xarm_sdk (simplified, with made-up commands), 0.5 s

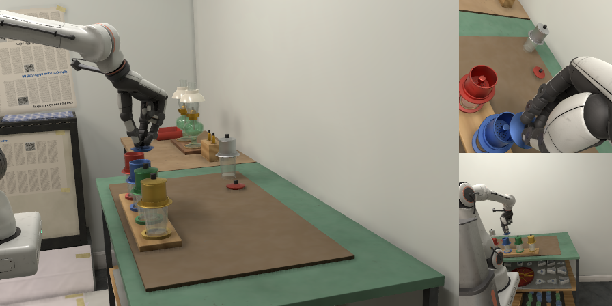R 477 39 1005, 1 -1 -100, 81 58 0, 3, tips 21 53 176, 34 76 178, 9 77 178, -14 60 82, -31 59 74. Base. Camera 307 -1441 1270, 26 94 -21, 96 -28 -3
arm.set_servo_cartesian([477.1, 39.2, 1005.3, -179.9, 0.8, 125.8])
arm.set_gripper_position(16)
arm.move_thumb(21.1, 52.8, 176.3)
arm.move_index(34.2, 76.1, 178.4)
arm.move_middle(8.9, 77.2, 177.6)
arm.move_ring(-13.8, 59.8, 81.8)
arm.move_little(-30.9, 59.0, 74.1)
base.move(0.0, 0.0, 0.0)

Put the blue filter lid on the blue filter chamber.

arm.set_servo_cartesian([470.4, 58.0, 981.1, -180.2, -0.3, 128.0])
arm.set_gripper_position(0)
arm.move_thumb(22.1, 58.3, 174.8)
arm.move_index(33.3, 72.9, 176.7)
arm.move_middle(8.8, 76.0, 177.2)
arm.move_ring(-13.9, 59.3, 82.0)
arm.move_little(-30.5, 59.0, 74.0)
base.move(0.0, -0.1, 0.0)
